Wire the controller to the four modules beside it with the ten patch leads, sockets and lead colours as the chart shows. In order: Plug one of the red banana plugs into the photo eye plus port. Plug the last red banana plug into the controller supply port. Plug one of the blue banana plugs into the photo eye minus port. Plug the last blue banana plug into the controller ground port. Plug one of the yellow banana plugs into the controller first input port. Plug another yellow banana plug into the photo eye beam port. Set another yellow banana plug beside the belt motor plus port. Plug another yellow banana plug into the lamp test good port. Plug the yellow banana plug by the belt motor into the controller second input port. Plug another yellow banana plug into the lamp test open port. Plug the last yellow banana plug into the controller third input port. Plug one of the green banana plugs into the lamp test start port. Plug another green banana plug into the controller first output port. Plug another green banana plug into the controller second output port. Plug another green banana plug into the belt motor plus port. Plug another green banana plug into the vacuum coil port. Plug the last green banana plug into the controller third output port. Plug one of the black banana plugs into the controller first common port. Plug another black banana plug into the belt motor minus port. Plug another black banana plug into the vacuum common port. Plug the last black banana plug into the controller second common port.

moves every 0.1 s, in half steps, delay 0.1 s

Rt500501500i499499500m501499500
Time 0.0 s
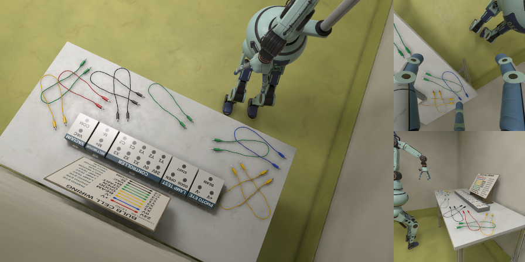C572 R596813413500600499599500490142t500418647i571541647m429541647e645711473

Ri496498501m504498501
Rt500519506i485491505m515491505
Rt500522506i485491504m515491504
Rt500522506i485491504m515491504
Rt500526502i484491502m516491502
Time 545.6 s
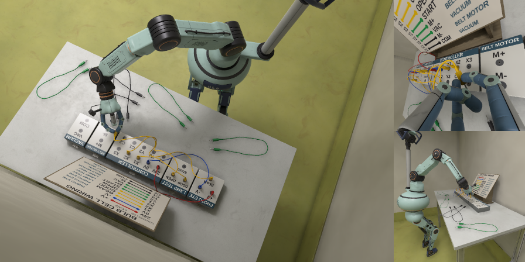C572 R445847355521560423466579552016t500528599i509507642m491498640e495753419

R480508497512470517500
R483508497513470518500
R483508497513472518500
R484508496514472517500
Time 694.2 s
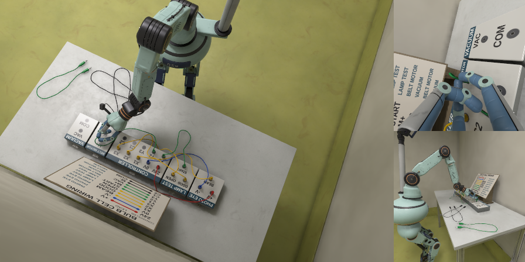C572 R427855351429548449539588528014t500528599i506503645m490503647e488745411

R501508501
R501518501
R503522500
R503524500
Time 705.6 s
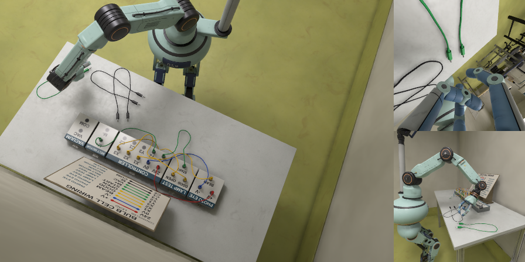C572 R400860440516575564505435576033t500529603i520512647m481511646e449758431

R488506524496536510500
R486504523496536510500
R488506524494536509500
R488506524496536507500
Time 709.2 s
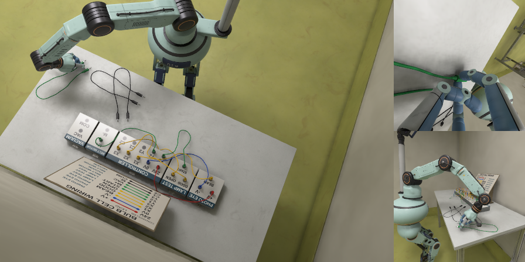C572 R391877451540583539558444558017t500527600i511503643m489502642e433774445

R500450500
R500450500
R500454500
R500472500
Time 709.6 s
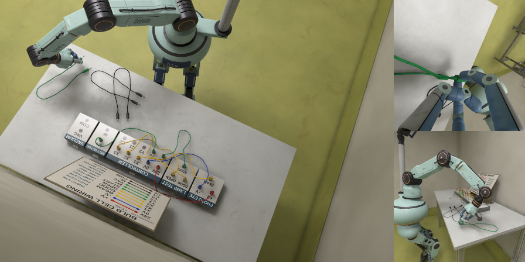C572 R391865451540583539558444559017t500527600i511503643m489502642e436766446

hold
hold
hold
R515484481487498504500
R532470464473494507500
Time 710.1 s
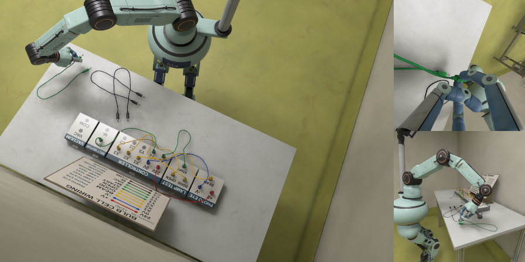C572 R391864451540583539558444558017t500527600i511503643m489502642e436765446

R539464457466492509500
R538466456465494510500
R535468456463494512500
R532470459465492510500
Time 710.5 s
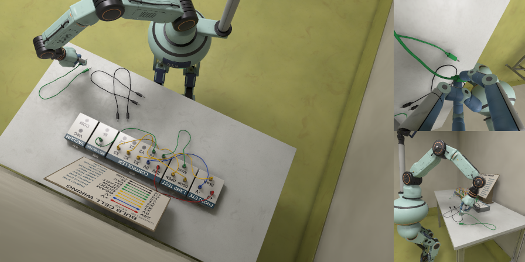C572 R399857441533592521558463572017t500527600i511503643m489502642e446749447

R529472459466492512500
R528474457465492513500
R528476457465492513500
R526476456466492515500
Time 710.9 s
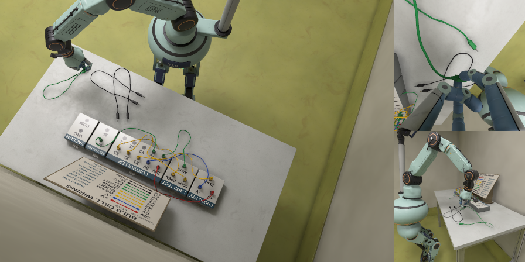C572 R405851431523597498555489582017t500527600i511503643m489502642e456737450

R524480456465492516500
R522482454465492516500
R519484452466494515500
R518488450466492515500
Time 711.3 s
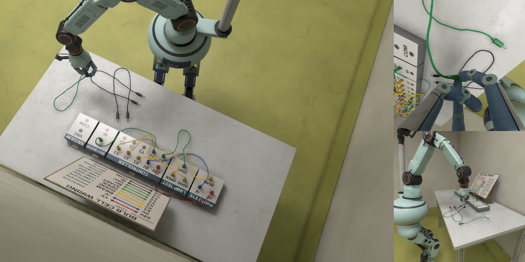C572 R410847421512596474550517585017t500527600i511503643m489502642e465729452

R512492450466492517500
R509496448468494519500
R504500445468494519500
R498506445468492519500
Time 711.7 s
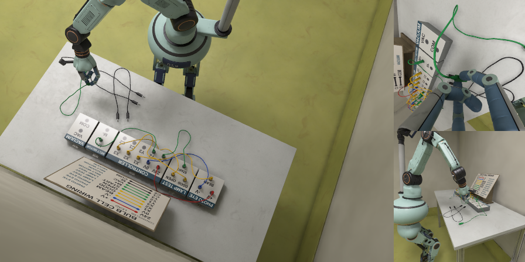C572 R413844407500586449540546579017t500527600i511503643m489502642e469726452

R494510444468492519500
R491512441466494520500
R489516439468496522500
R489518436468496522500
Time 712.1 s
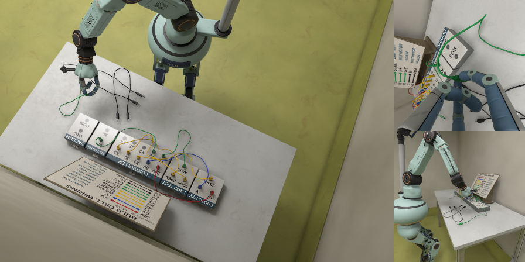C572 R411846396493574433529566569017t500527600i511503643m489502642e466730449

R489520434469496523500
R488524438471496522500
R489526445480498514500
R492524456
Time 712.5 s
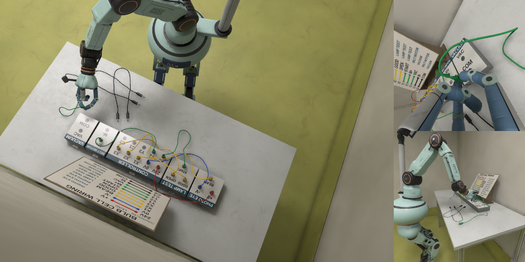C572 R409849382484555418515583554017t500527600i511503643m489502642e458738443

R497514475
R498506490
hold
R500500500
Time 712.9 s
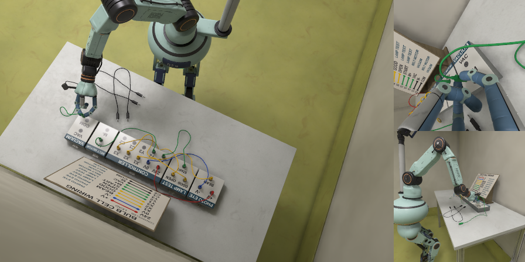C572 R407853376483553417513585551017t500527600i511503643m489502642e456743439

hold
hold
hold
R493502476499500501500
R484506454
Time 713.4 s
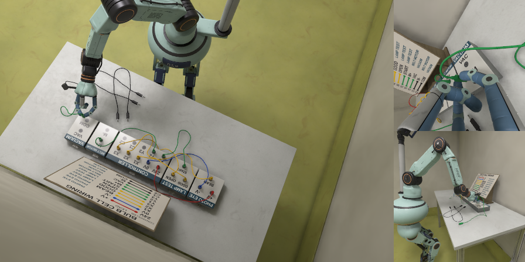C572 R407853375483552416513585551017t500527600i511503643m489502642e456743439

R484508448
R484510454499500499500
R488512463
R493514476
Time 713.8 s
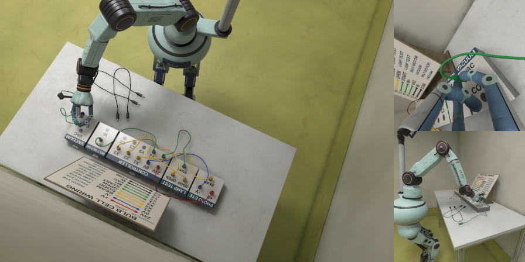C572 R404855364484551416513586550017t500527600i511503643m489502642e455747434

R496508487
R499502496499500501500
hold
hold
